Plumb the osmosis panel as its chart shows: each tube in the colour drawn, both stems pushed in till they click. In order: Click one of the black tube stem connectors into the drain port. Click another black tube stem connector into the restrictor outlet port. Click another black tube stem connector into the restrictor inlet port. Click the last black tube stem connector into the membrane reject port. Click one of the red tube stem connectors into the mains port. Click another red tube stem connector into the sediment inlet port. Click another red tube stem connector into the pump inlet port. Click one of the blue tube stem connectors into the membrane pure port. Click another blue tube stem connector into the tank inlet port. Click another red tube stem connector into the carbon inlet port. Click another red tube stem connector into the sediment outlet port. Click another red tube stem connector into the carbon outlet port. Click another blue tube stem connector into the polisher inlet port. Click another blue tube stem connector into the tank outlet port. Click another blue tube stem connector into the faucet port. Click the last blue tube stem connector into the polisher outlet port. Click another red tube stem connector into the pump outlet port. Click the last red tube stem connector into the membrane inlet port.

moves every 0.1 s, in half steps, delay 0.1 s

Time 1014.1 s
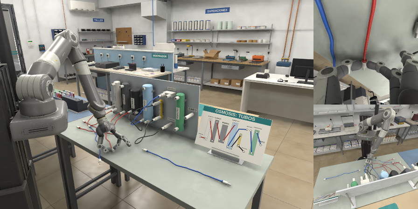C518 R434668538532592480588479544011t500478658i530602673m500512661r470593677e377512561

Rt500496500i500514491r500517491
Rt500499500i500516489m500507499r500517491
Rt500502500i500514490r500516490
Ri500509492r500514490
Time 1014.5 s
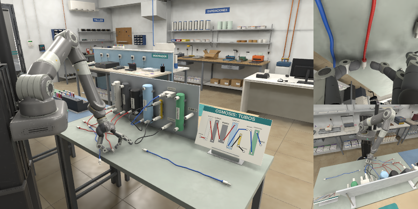C518 R434668538532592480588479544025t500474658i530616664m500522660r470609669e377512561

Ri500506495r500512490
Rt500501500r500509493
hold
hold
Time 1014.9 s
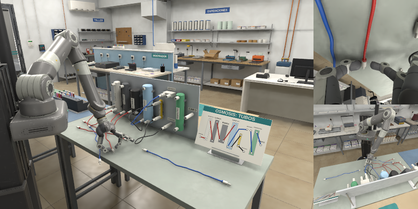C518 R434668538532592480588479544023t500476658i530625657m500522660r470624657e377512561

R500494500499500502500
R500482500497500505500
R501470498495498513500
R502460497492496518500
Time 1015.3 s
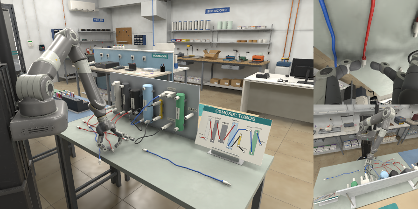C518 R434665538529593478588483544023t500476658i530625657m500522660r470625657e378509560

R502462497492496518500
R501472498493498512500
R500482500
R500492500499500502500
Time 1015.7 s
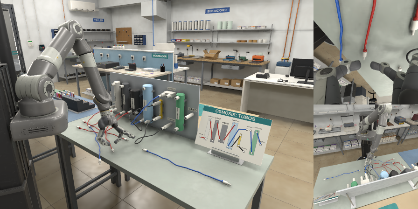C518 R434658537520594474588494547023t500476658i530625657m500522660r470625657e388499552

hold
hold
hold
R499512502500502500500
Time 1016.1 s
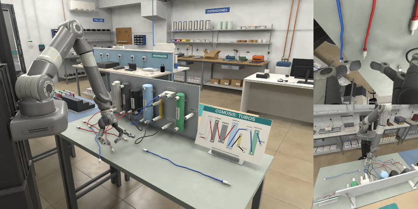C518 R434657537520594474588495547023t500476658i530625657m500522660r470625657e389498551

R498526503500504500500
R500538504500506500500
R500542504500506500500
R499532502
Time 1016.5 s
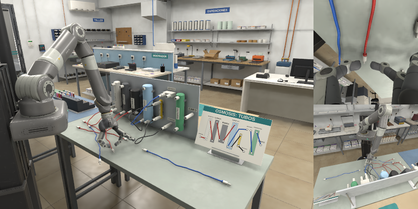C518 R434664538519594473590495544023t500476658i530625657m500522660r470625657e390503554

R501520498
R508510502500496500500
R515502506500490500500
R518498508500486500500
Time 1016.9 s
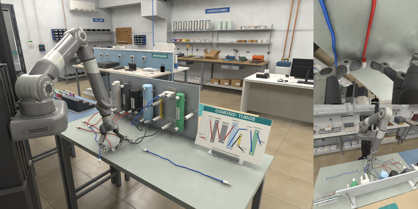C518 R435668539519594473589495545023t500476658i530625657m500522660r470625657e392508557

R520498510501484498500
R518500508501486498500
R512502507500490500500
R502506501502500501500
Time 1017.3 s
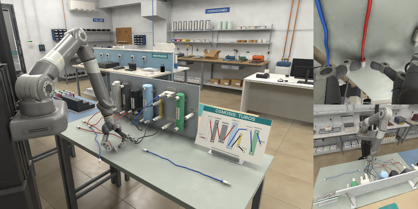C518 R439668541522594475584495555023t500476658i530625657m500522660r470625657e392509557

R493508496502506501500
R493510496
R497510498
R500506500
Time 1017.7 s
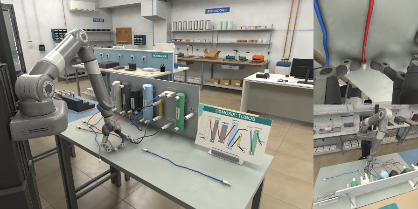C518 R438669540521594475585495553022t500476657i530625657m500522660r470625657e393510558

hold
Rt500499502
hold
Rt500502502m500496500
Rt500504501m500495500
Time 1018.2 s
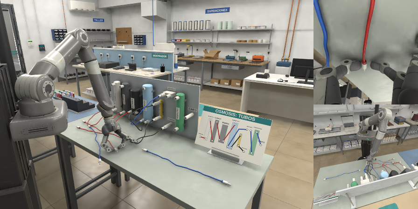C518 R438669540521595475585495553022t500477657i530625657m500522660r470625657e393510558

Rm500495500
Rt500503501m500495500
Rt500503501m500495500
Rm500495500
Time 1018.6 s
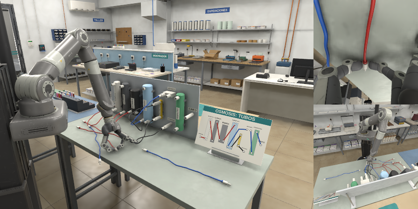C518 R438669540521595475585495553014t500480657i530625657m500517660r470625657e393510558

Rt500498501m500498500
Rt500504498i500498501m500492495r500498501
Rt500509495i500495504m500484490r500495504
Rt500514493i500493506m500478486r500493506
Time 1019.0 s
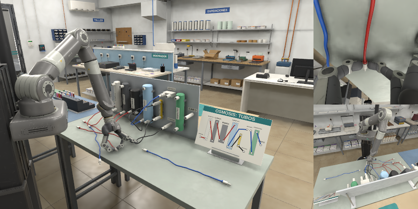C518 R438669540521595475585495553010t500480657i530624657m500514660r470624657e393510558

Ri500492506r500492506
Rr500492506
Ri500492506r500492506
Ri500492506r500492505
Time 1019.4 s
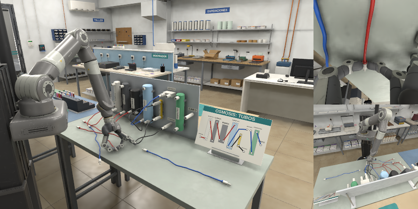C518 R438670541522595476585494553007t500482656i530621660m500512659r470615665e393510558

R499504497497500501500r500492505
Rr500492505
R498500499t500515492i500492506m500475484r500492505
R495482501t500520488m500469476r500493504
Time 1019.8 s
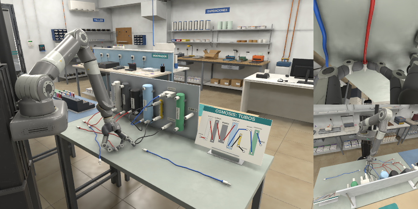C518 R438670541522594476585494553007t500482656i530620660m500512659r470605671e392510558

R485460505499498502500t500521487m500468475
R466434515499486502500t500520488i500492505m500468476r500497501
R449418523498472499500t500517490i500492505m500472480r500495502
R437414532500464496500t500514493i500492505m500476485r500493503
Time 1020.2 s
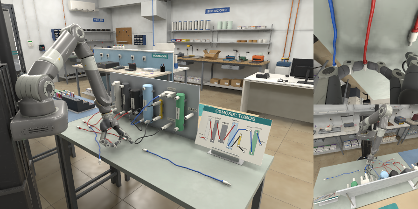C518 R434661542523595477582494557007t500483657i530612667m500512660r470598675e387502554

R431418538502458497500t500513493i500492505m500477486e406428442
R430422544504452498500t500515491i500492505m500474482r500497501e414432433
R433426546505448496500t500518489i500491504m500471479r500500499e417440428
R433432551505446496500t500520488i500492504m500469476e430448426
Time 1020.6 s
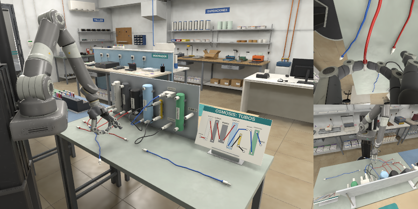C518 R420643551531594488560491579006t500482657i530602673m500512660r470592678e367486542

R435436554505446496500t500521486m500466473r500502499e447454424
R439440559507446497500
R443442564508446498500t500521486
R445444570505446499500
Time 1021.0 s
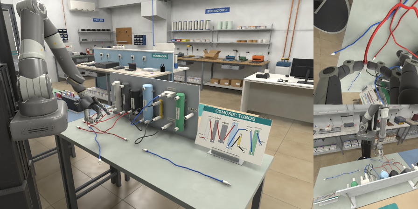C518 R406628563535594506523485596006t500483657i530594676m500512660r470594676e355475525

R449446579505448499500
R456450586506452501500
R460452590506454501500
R469454595505458503500
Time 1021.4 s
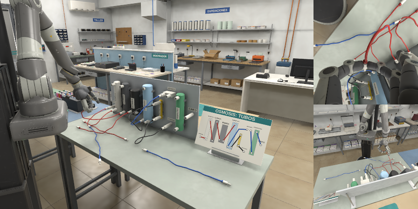C518 R394616580530593523484481597006t500483657i530594677m500512660r470594676e358469514

R473458600505462503500
R483464604503466502500
R491468606503470502500
R500472609503472502500
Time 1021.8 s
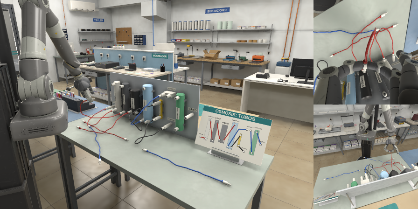C518 R388607603520592533456478587006t500483657i530594677m500512660r470594676e367469515

R510476608503474502500
R520480607502476504500
R527482607502478504500
R538486604503478502500
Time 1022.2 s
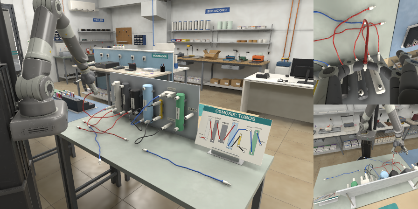C518 R389601627512592537440477577006t500483657i530594677m500512660r470594676e377474526

R547490600503478502500
R551494591503480502500
R552496577503484502500
R540498554503490502500
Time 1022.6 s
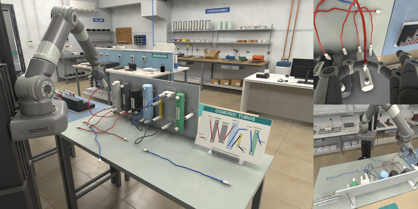C518 R399599649505592539429476566006t500483657i530594677m500512660r470594676e390484537

R526500534
R512500514t500520487m500467474
Rt500517490i500496501m500471479r500496502
Rt500514492i500493503m500476483r500492503
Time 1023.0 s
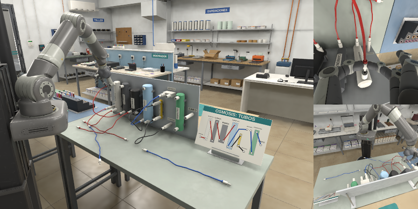C518 R405599658502591540426474562006t500483657i530594677m500512660r470594676e396490542

Rt500511495m500481488r500494502
R502500501t500510495i500499500m500482489r500499500
R505500508497502501500i500503499r500504499
R508500510495502504500i500505498r500505498
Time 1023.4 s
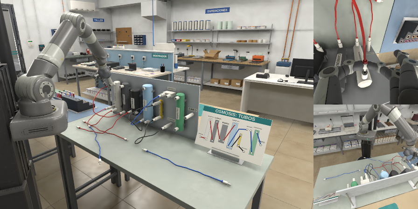C518 R405599658502591541426474562006t500482657i530588679m500512660r470588679e396490542

R508500510
R509500508
R505498508i500502499r500502499
R503498507
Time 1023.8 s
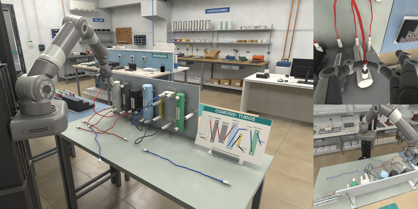C518 R407599660501592539427474564007t500482657i530592677m500512660r470592677e398493544

R506500506
R508500507
R508500507
R509500508t500512493m500479486r500501500
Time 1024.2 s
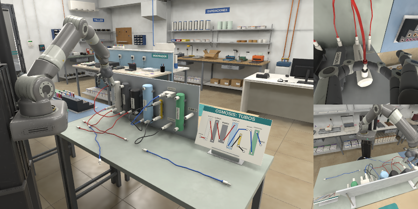C518 R408599661501592539427474564007t500482657i530594677m500512660r470593676e398494545

R510500511t500514492i500501500m500476483
R508500510t500517490m500473480
Rt500519488m500470477
Rt500520487m500467474
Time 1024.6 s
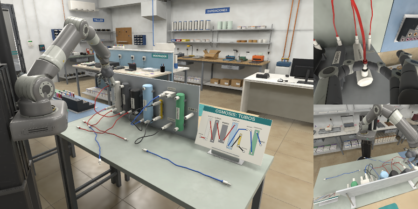C518 R409599662501592539427474564006t500482657i530595676m500512660r470595676e399495546

Rt500521486m500466473
hold
R506498506
R511498509
R513498513
R519498516
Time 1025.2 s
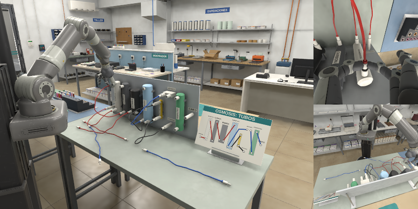C518 R409599662501592539427474564006t500483657i530595676m500512660r470595676e399496546

R521498519
R520498517
R519498516
hold
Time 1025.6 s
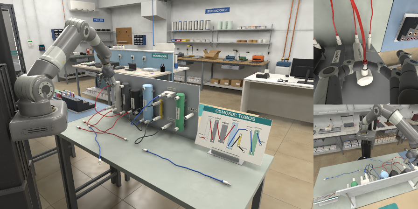C518 R410599663501592538427474564006t500483657i530595676m500512660r470595676e399497547

hold
R513498513
R508500510
R506500506
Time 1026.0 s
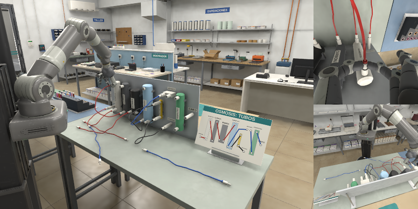C518 R410599663501592538427474564006t500483657i530595676m500512660r470595676e399497547

R503500502
R501500498
R499500497
hold
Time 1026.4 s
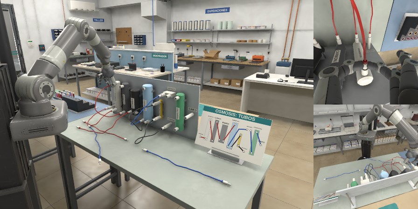C518 R410599663501592539427474563006t500483657i530595676m500512660r470595676e399496546

Rt500519488i500498501m500470477r500498501
Rt500517489m500472479
R499500497t500519488i500499500m500469477r500499500
Rt500516490m500474482
R501500498t500506497m500490495r500501500
Rt500499500i500501500m500501500
R502500501t500498500m500502500
R498498499t500496500m500503500
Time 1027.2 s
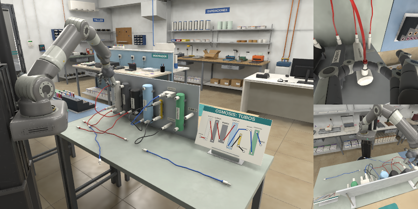C518 R410599663501592539427474563008t500482657i530594677m500513661r470594677e399496546

R487490483t500496500m500503500
R474478461501498498500t500492501i500515492m500509500r500515492
R458462438503488495500t500496500i500521488m500507499r500521488
R445454421505476491500t500498500i500520487m500504499r500521487
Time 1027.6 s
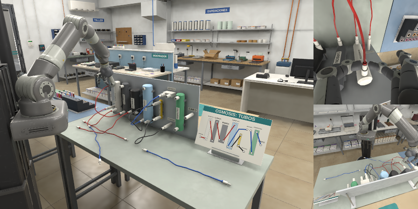C518 R407597659501592539427474563017t500477658i530597676m500518661r470597676e397492542

R439456415510468487500t500501500i500513490r500515489
R434460415516464484500i500511491r500511491
R427464415524462484500
R428472418525462485500i500505496r500505496
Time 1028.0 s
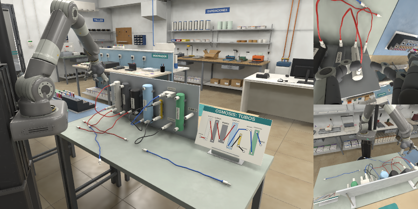C518 R394587642500588547412477543023t500476658i530619661m500522660r470620661e392475524

R439484434521466489500
R451494453516472493500i500502499
R458500461512474495500
R455504462511474497500
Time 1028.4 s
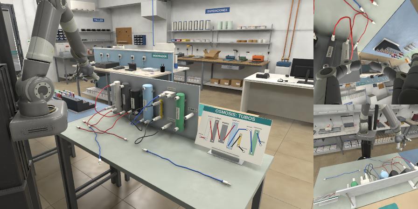C518 R380582627494579561403481515022t500476658i530624657m500522660r470625657e389467507

R452514460511470497500
R447524459511468497500
R444536465509464496500i500502498
R442560472505458496500
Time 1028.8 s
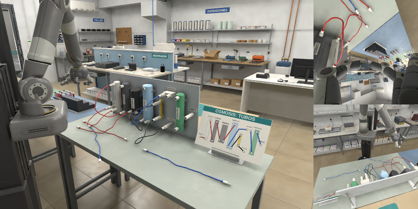C518 R369585618483574565402484492022t500476658i530623659m500522660r470625657e396467502

R447586483499452495500
R461602495492450493500i500503497
R473608507486452489500
R481610512481456484500e548588596
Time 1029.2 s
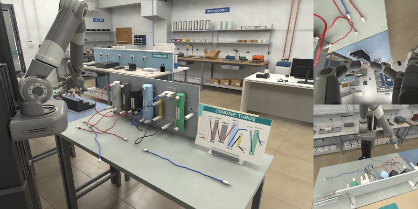C518 R357602614465575556410489459022t500476658i530623659m500522660r470625657e412478515

R485610514479460481500e516582595
R487610518478462478500e492578595
R494610522482464475500
R497610521485470477500
